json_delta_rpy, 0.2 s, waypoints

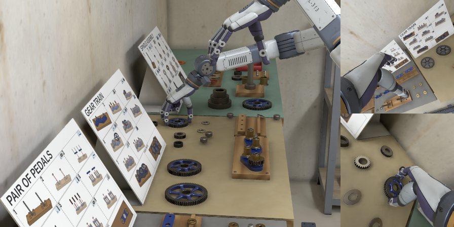R 675 -340 17, 0 0 -100, 96 30 0, 70, tips 15 5 125, 24 90 126, 6 90 125, -10 40 65, -21 39 59. L 440 337 418, 0 0 -100, -100 0 0, 96, tips 15 12 123, 21 -106 124, 4 -106 125, -13 -107 122, -28 -104 102. Base. Camera 415 1590 727, 14 -93 -33, -99 -14 -2

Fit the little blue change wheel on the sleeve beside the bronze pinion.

{"right": {"position": {"x": 0.0, "y": 0.0, "z": 4.0}, "grip": 0.56, "thumb": {"thumb_x": 1.0, "thumb_y": 24.9, "thumb_z": -2.1}, "index": {"index_x": -1.0, "index_y": -11.0, "index_z": -0.1}, "middle": {"middle_x": 0.0, "middle_y": -11.9, "middle_z": -1.0}, "ring": {"ring_x": 0.0, "ring_y": -0.3, "ring_z": -2.7}, "little": {"little_x": 0.1, "little_y": 0.0, "little_z": -2.3}}, "left": {"position": {"x": -0.1, "y": -0.1, "z": -0.2}}, "base": {"forward": 0.0, "left": -0.2, "turn_left": 0.0}}
